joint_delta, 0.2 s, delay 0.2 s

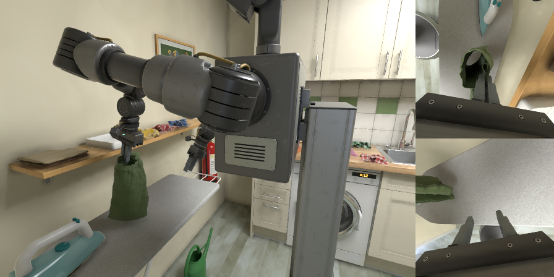R joints 88 54 -119 124 -35 -25 -38, 461 -247 1052, 33 34 -88, 11 -94 -32, 51. L joints 106 6 -109 95 -71 0 88, 564 51 1184, 26 0 -97, 97 -2 26, 4. Torso joints 943. Base. Camera -75 643 1451, 42 -88 -23, -90 -43 -1

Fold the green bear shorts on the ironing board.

R500500500500500499500500 L500500500500500500501496 B500500500
